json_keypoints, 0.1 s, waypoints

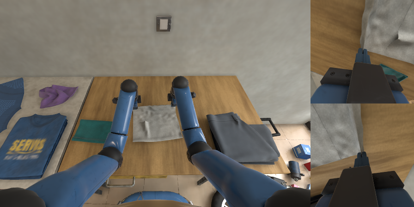R 636 -113 861, 21 2 -98, 97 10 21, 3. L 615 125 861, 21 2 -98, -97 -10 -21, 3. Base. Head 0 52. Camera 106 0 1541, 62 0 -78, 0 -100 0
{"right": {"points": [611.4, -116.3, 978.0, 625.3, -114.6, 858.2, 647.4, -112.4, 863.0]}, "left": {"points": [589.8, 123.3, 977.8, 604.1, 124.2, 858.1, 626.3, 126.5, 863.0]}, "base": [0.0, 0.0, 0.000], "head": [-0.001, 0.902]}

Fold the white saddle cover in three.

{"right": {"points": [581.9, -119.3, 985.9, 604.2, -117.3, 867.3, 628.0, -114.9, 874.5]}, "left": {"points": [561.4, 120.2, 985.8, 583.6, 122.3, 867.2, 608.2, 124.8, 874.6]}, "base": [-0.4, 0.4, 0.000], "head": [-0.003, 0.903]}
